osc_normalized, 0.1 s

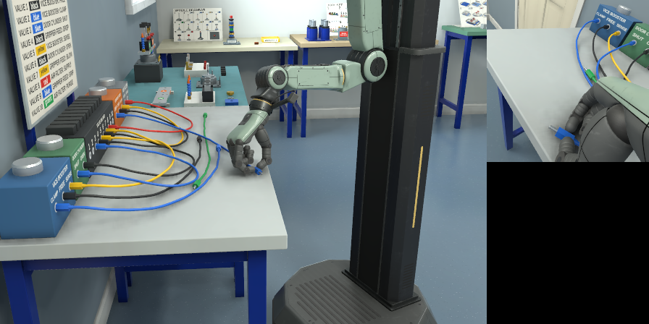R 450 105 851, -9 25 -96, 99 10 -7, 1, tips 22 40 128, 25 68 130, 8 52 89, -13 49 78. Base. Camera 1055 1239 1357, -42 -84 -35, -89 45 -1

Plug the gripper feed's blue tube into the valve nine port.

[0.000, 0.000, 0.025, 0.000, 0.000, 0.000, 1.00, 0.000, 0.000, 0.000, 0.000, 0.000, 0.000, 0.000, 0.003, -0.006, 0.000, 0.000, -0.006, 0.000, 0.000, 0.000]
